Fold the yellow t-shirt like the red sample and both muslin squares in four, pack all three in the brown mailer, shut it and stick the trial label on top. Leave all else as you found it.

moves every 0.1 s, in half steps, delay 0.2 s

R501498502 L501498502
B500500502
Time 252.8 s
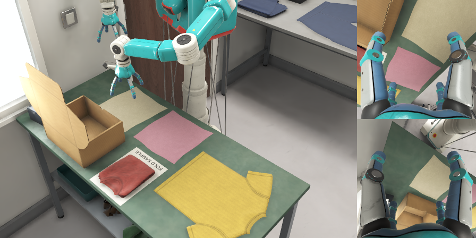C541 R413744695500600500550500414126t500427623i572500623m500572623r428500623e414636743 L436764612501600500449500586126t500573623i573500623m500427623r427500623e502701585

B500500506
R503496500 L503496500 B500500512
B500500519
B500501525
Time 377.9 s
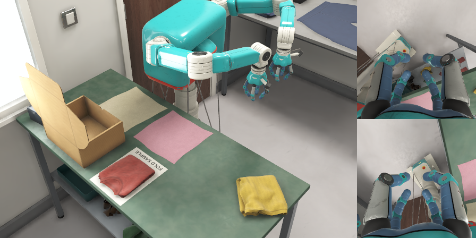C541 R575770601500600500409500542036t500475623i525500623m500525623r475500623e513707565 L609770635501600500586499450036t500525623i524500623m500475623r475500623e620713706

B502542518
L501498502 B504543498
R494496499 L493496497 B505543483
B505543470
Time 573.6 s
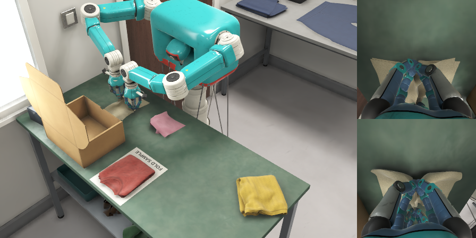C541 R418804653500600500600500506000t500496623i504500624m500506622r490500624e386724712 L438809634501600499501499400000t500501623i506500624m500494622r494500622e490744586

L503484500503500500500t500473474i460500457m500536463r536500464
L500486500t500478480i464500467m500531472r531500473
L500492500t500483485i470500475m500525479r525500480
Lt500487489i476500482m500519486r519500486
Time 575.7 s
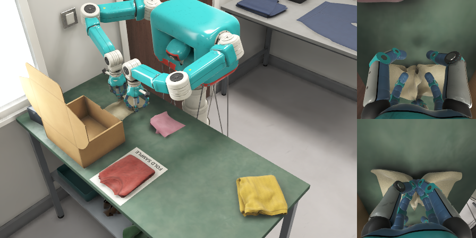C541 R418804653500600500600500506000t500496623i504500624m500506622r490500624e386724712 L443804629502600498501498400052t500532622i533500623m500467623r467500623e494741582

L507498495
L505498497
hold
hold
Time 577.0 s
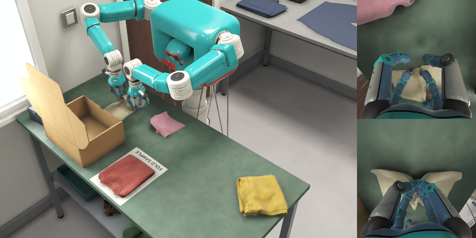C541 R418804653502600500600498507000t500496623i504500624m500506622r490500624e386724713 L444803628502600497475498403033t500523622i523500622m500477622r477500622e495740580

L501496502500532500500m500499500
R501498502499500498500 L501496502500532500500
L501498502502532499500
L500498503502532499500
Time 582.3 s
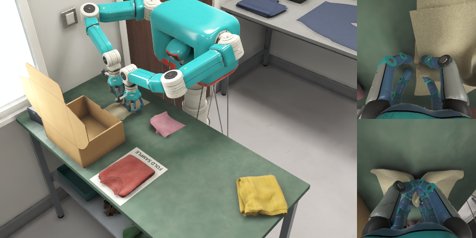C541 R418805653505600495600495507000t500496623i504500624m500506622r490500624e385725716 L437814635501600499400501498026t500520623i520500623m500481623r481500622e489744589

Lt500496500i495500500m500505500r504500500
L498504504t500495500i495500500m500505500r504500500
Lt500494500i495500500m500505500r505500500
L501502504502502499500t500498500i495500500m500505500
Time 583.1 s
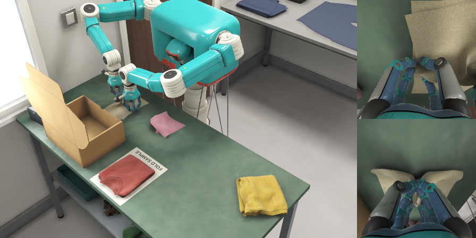C541 R418805653505600495600495507000t500496623i504500624m500506622r490500624e385725716 L436814636501600500400501499014t500516624i509500624m500488625r487500623e488744590

Li492500501m500510500
Li492500501m500510500
Lt500493497i487500493m500516492r511500494
L501506502t500481489i471500474m500531473r529500481
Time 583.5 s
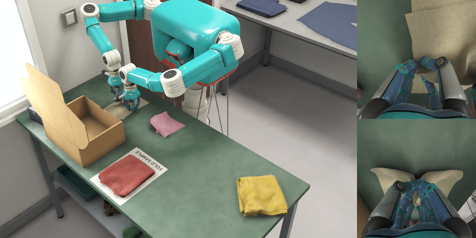C541 R418805653505600495600495507000t500496623i504500624m500506622r490500624e385725716 L436813636501600500400501499009t500515623i505500626m500493627r486500624e488744590

L503506500t500472479i460500452m500542451r540500464
L501504502t500473478i459500448m500544446r540500460
Lt500475480i459500451m500543449r538500461
Li460500453m500542450r538500462
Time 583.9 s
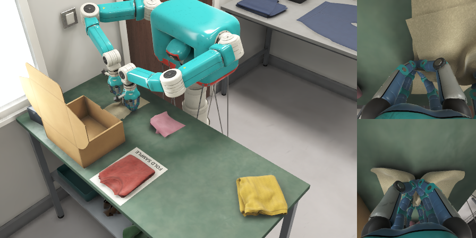C541 R418805653505600495600495507000t500496623i504500624m500506622r490500624e385725716 L436814636501600500400501499001t500508620i502500624m500494625r491500622e488744590

Lt500477481
L503500500
L503496500
L503490500501500502500
L503484500
L503480500501498502500
L502478499502498503500
L502478499
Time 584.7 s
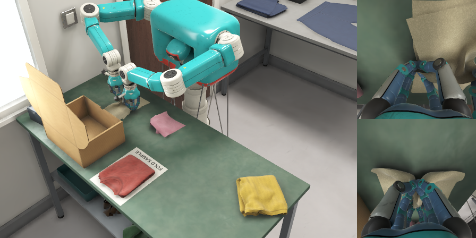C541 R418805653505600495600495507000t500496623i504500624m500506622r490500624e385725716 L436812636501600500400501499000t500508619i502500624m500494625r491500621e488743589

L503478500501500502500
L501478502501500502500
L500480500
L502482499501500502500
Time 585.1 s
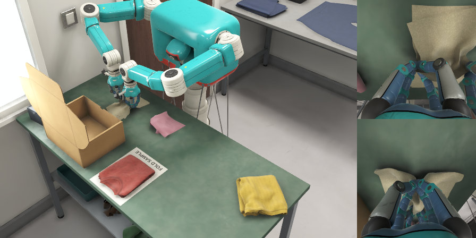C541 R418805653505600495600495507000t500496623i504500624m500506622r490500624e385725716 L436808636499600501400499498000t500508619i502500624m500494625r491500621e489741588

L503486500
L503490500501500502500
L501494502
hold
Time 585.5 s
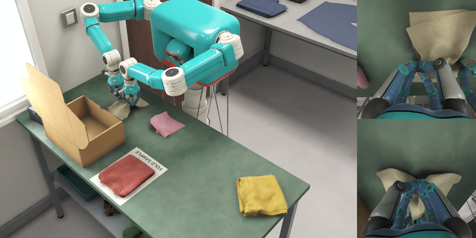C541 R418805653505600495600495507000t500496623i504500624m500506622r490500624e385725716 L436805636498600502400498498000t500508619i502500624m500494625r491500621e489739586

hold
hold
R500488500 L500490500
R499480498 L499480498
R496472498 L498472497
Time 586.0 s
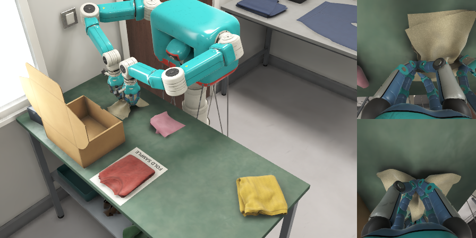C541 R418805653506600495600495507000t500496623i504500624m500506622r490500624e385725716 L436804636498600502400498498000t500508619i502500624m500494625r491500621e489739586

R495468496501502502500 L497468495
R494466495 L494466492
R494464492501502502500 L493464490
R491464491500502500500 L491464491501500502500
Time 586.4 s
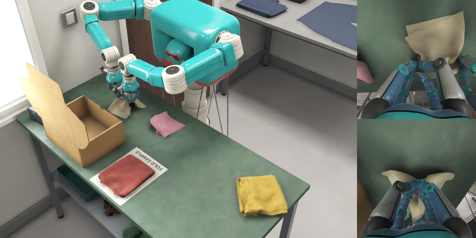C541 R417799652505600495600495506000t500496623i504500624m500506622r490500624e385722717 L435798635497600502400497498000t500508619i502500624m500494625r491500621e489736586

R490464490500504500500 L489464488
R489468488 L488468486
R488470486500502503500 L487472485497502502500
R486472483498500504500 L483474483495502503500
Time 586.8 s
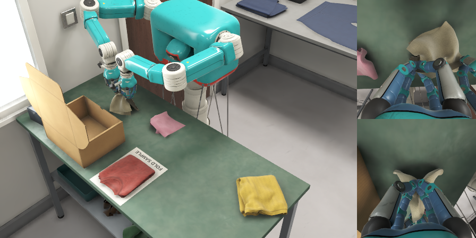C541 R415792650505600495600496504000t500496623i504500624m500506622r490500624e385719717 L433791632497600503400497498000t500508619i502500624m500494625r491500621e490732585

R483474483496500505500 L482474481496500505500
R482476481495500506500 L481476479495498506500
R479476478495500506500 L481476479495500506500
R479480478493500505500 L481480479495500503500r537500463
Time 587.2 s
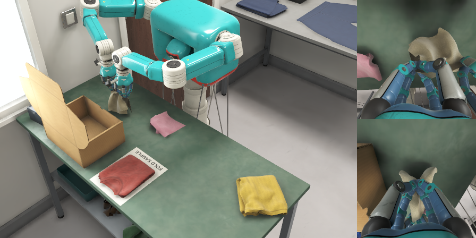C541 R411786646502600493600499504000t500496623i504500624m500506622r490500624e386716716 L429786628494600500400494499000t500508619i502500624m500494625r491500621e490729585

R478482476493500505500 L479482478495500503500
R477484477496500505500 L478486479495500506500
R478488479496500505500e505492489 L478488479495500506500
R481490479495500503500 L481490479
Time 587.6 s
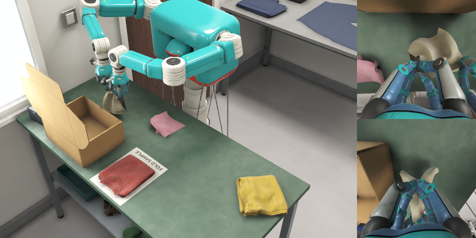C541 R406783640498599489600502504000t500496623i504500624m500506622r490500624e387715715 L424782623491599497400490499000t500508619i502500624m500494625r491500621e489726585

R483492483495500503500 L483492483497500502500
R485496486 L487496485497500502500
R489496488498500504500 L489496488497500502500
R494496492
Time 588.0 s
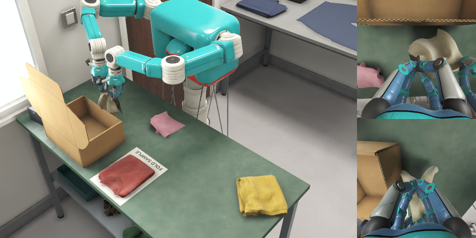C541 R402781636495599487600505504000t500496623i504500624m500506622r490500624e387714713 L419781618488599494401488499000t500508619i502500624m500494625r491500621e489725586

L499496498
R501498502
hold
hold
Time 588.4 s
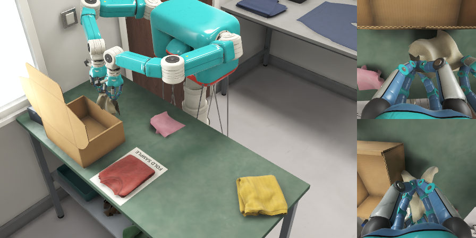C541 R400781634494599486600507504000t500496623i504500624m500506622r490500624e388714711 L418781617487599493401487499000t500508619i502500624m500494625r491500621e488725587

hold
hold
hold
hold
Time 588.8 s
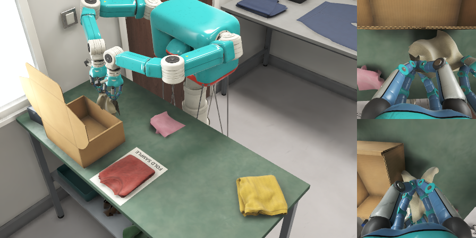C541 R400781634494599486600507504000t500496623i504500624m500506622r490500624e388714711 L418781617487599493401487499000t500508619i502500624m500494625r491500621e488725587

hold
hold
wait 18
R505504504497500502500 L502512503498500504500
R509512506495500503500 L505526507496500505500
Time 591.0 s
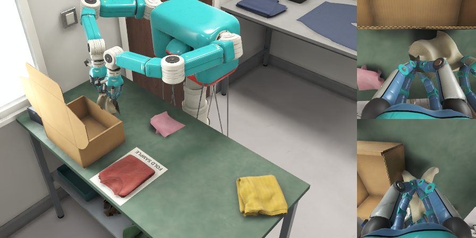C541 R400781634494599486600507504000t500496623i504500624m500506622r490500624e388714712 L418781617487599493401487499000t500508619i502500624m500494625r491500621e488725587

R511516509493500505500 L507530507496500505500
R512514511492500506500 L509530509495500506500
R514512512490502507500 L510528510493500507500
R516508513491502509500 L512524514493500507500
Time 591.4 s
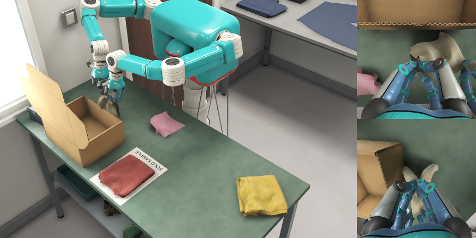C541 R402784635491598482600509503000t500496623i504500624m500506622r490500624e387715713 L419787618484598490401484500000t500508619i502500624m500494625r491500621e489727586

R520504515491500509500 L516518516493500507500
R521502519491500509500 L517512517493500507500
R524504524493500507500 L522510521491500509500
R526502526492500506500 L526508526491500509500
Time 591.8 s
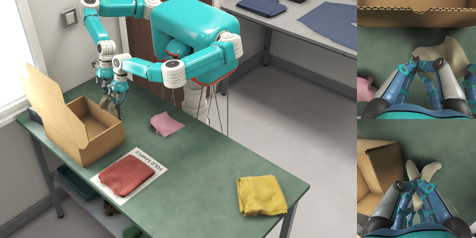C541 R405786638485596476599516502000t500496623i504500624m500506622r490500624e386715715 L421792621479596485402478501000t500508619i502500624m500494625r491500621e489729586

R528500526490500507500e498494514 L528506529491500509500
R527500528491500509500 L529504531491500509500
R527502528493500507500 L529502531491500509500
R526502526495500506500 L528502529493500507500
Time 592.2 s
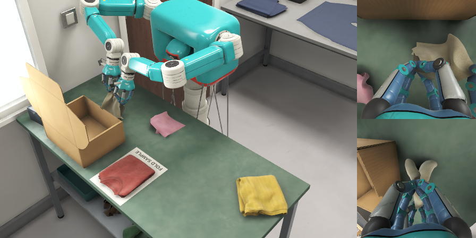C541 R410787644480593469598521500000t500496623i504500624m500506622r490500624e385714719 L426795626472594479404472502000t500508619i502500624m500494625r491500621e489730586

R526500526496500505500 L528502529495500506500
R528500526496500505500 L528502529493500505500
R526500526495500503500 L528500529495500503500
R524500524495500503500e500502500 L527498528495500503500
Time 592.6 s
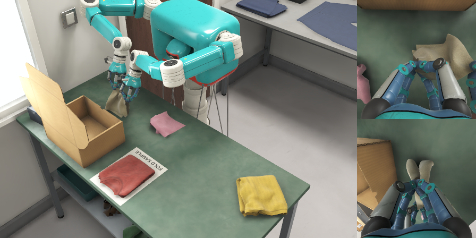C541 R416788649476591466597526500000t500496623i504500624m500506622r490500624e385715720 L432796632467591474406467504000t500508619i502500624m500494625r491500621e488730587

R523500523496500505500e501500494 L526500526495500503500
R521498519496500505500e499504496 L522498521496500505500
R512498514e500504497 L514496512
L505498507
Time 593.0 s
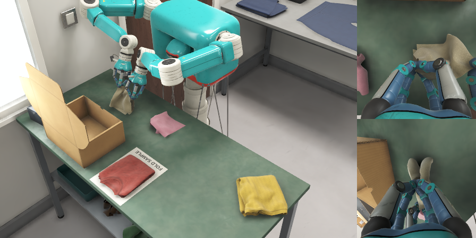C541 R421789654473589463596529499000t500496623i504500624m500506622r490500624e385716720 L438796638465589470407465505000t500508619i502500624m500494625r491500621e486730590

hold
hold
hold
R507498507503500498500 L509498509502500499500
R515498514505500494500 L516498516504500495500
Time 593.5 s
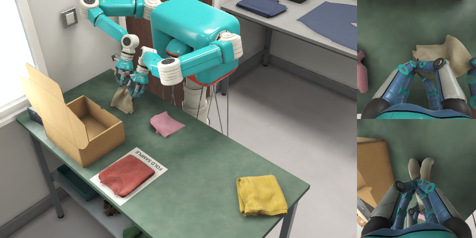C541 R422789655472588462596529498000t500496623i504500624m500506622r490500624e385716720 L439796639464588470407464505000t500508619i502500624m500494625r491500621e485730591

R518500519505500494500 L521500519505500494500
R519502521507500493500 L521500519505502494500
R519502521509498491500 L522502521507502493500
R521504522510498490500 L523504523507500493500
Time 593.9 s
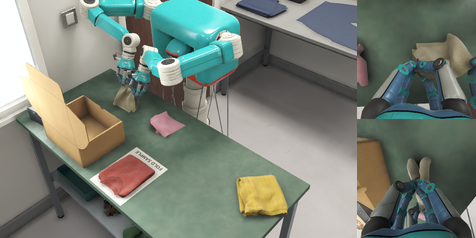C541 R425789658476591466597526499000t500496623i504500624m500506622r490500624e385716720 L442796642467590473406467504000t500508619i502500624m500494625r491500621e485731591

R523506523510500490500 L522504524509500491500
R524508524510500490500e500500497 L523504525509500491500
R524512524510500490500e503500493 L524508524510500490500
R524516527510500490500e499510498 L523510523509500489500
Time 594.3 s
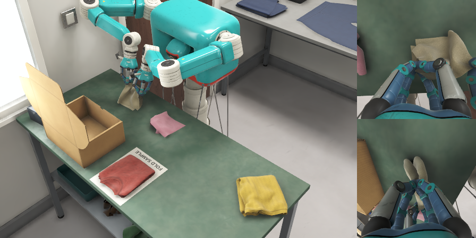C541 R429791663483595473598519502000t500496623i504500624m500506622r490500624e385716720 L447798647473594478404473503000t500508619i502500624m500494625r491500621e485733592

R524520527512500489500e499514496 L523512523509500489500
R523522525510500490500e498520497 L523514523510500490500
R523524525509500491500e498522497 L522514521510500490500
R523528525509500491500 L522516521510500490500
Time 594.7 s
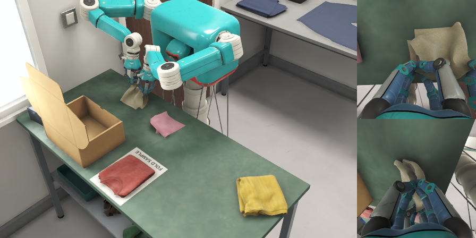C541 R434795669490598481599511503000t500496623i504500624m500506622r490500624e385718719 L452800652480597485402480501000t500508619i502500624m500494625r491500621e485736593

R521528522509500491500 L519514521509500491500
R518528519507500493500 L518516519507500493500
R515528518507500493500 L517518517507500493500
R514528517507500495500 L516518516508500494500
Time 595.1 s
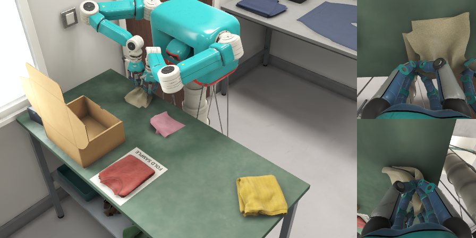C541 R439802674496599487600504503000t500495623i504500624m500506622r490500624e384723719 L457805657487599492401487500000t500508619i502500623m500494625r491500621e485741593

R512526514505500497500 L515518514507500495500
R510522510505500497500 L511516512504500495500
R505512507 L506508508
hold
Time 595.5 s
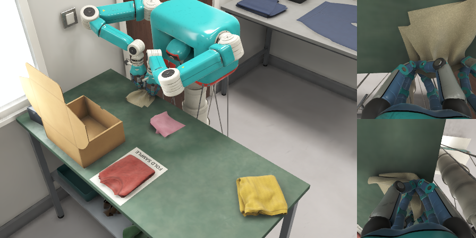C541 R442808677500600491600500503000t500495623i504500624m500506622r490500624e384729718 L460809660491600497400491499000t500508619i502500623m500494625r491500621e486745593

R501498502
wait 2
Rt500531472i460500454m500463461r542500455 L502498499t500478482i461500454m500542453r537500464
R500498503t500521483i470500471m500473476r533500471 L503498498t500486489i472500471m500532469r528500477
R498498504t500497496i496500491m500498495r507500492 Lt500504500i497500492m500506490r503500496
